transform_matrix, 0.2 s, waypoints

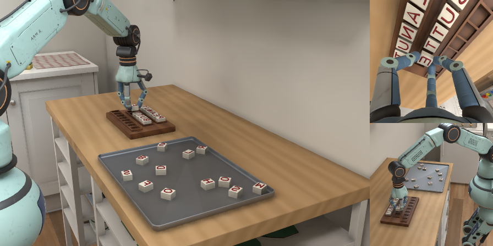R 484 411 944, -1 0 -100, -100 1 1, 21, tips 0 -34 146, 10 5 147, -9 6 147. Base. Camera 1 -952 1377, 43 84 -33, 89 -46 -1
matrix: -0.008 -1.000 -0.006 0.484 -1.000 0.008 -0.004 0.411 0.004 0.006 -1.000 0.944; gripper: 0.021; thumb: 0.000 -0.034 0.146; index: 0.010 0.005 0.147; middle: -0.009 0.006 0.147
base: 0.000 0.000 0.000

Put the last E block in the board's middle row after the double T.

matrix: -0.008 -1.000 -0.006 0.485 -1.000 0.008 -0.004 0.412 0.004 0.006 -1.000 0.937; gripper: 0.006; thumb: 0.000 -0.027 0.144; index: 0.006 0.001 0.145; middle: -0.006 0.001 0.145
